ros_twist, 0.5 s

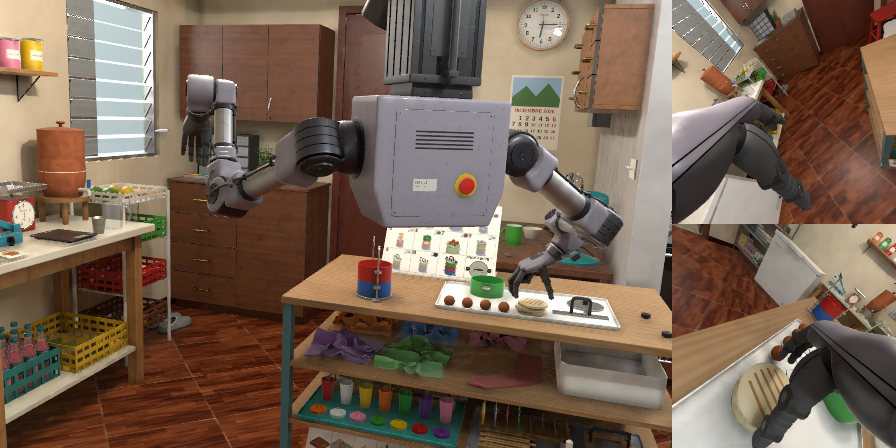R 376 -535 841, 2 8 -100, 26 96 8, 94, tips 16 -24 118, 24 84 126, 5 85 126, -11 40 66, -27 37 60. L 592 424 1214, 0 0 -100, -100 0 0, 96, tips 15 12 123, 26 -105 124, 5 -106 125, -16 -106 122, -40 -102 103. Base. Camera -1178 521 1357, 95 -27 -18, -26 -96 4

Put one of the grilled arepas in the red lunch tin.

right_twist: {linear: {x: 0.001, y: -0.001, z: -0.033}, angular: {x: 0.00, y: 0.00, z: 0.00}}
right_gripper: {position: 0.094}
right_thumb: {thumb_x: 0.000, thumb_y: 0.000, thumb_z: 0.000}
right_index: {index_x: 0.000, index_y: 0.000, index_z: 0.000}
right_middle: {middle_x: 0.000, middle_y: 0.000, middle_z: 0.000}
right_ring: {ring_x: 0.000, ring_y: 0.000, ring_z: 0.000}
right_little: {little_x: 0.000, little_y: 0.000, little_z: 0.000}
left_twist: {linear: {x: 0.000, y: 0.000, z: 0.000}, angular: {x: 0.00, y: 0.00, z: 0.00}}
left_gripper: {position: 0.096}
left_thumb: {thumb_x: 0.000, thumb_y: 0.000, thumb_z: 0.000}
left_index: {index_x: 0.000, index_y: 0.000, index_z: 0.000}
left_middle: {middle_x: 0.000, middle_y: 0.000, middle_z: 0.000}
left_ring: {ring_x: 0.000, ring_y: 0.000, ring_z: 0.000}
left_little: {little_x: 0.000, little_y: 0.000, little_z: 0.000}
cmd_vel: {linear: {x: 0.000, y: 0.000}, angular: {z: 0.000}}
